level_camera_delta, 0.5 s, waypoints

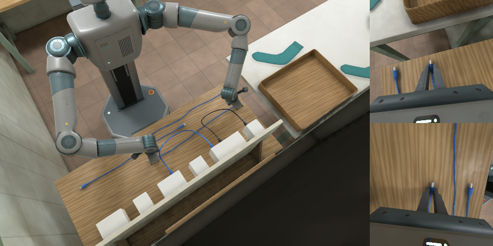R -144 1374 362, -3 100 -2, -41 0 91, 14. L 375 1371 716, 41 88 22, 47 0 -89, 14. Base. Camera 1396, 3 92 39, 100 -3 0

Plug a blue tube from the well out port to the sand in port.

R502444502500500500486 L498447499500500500487
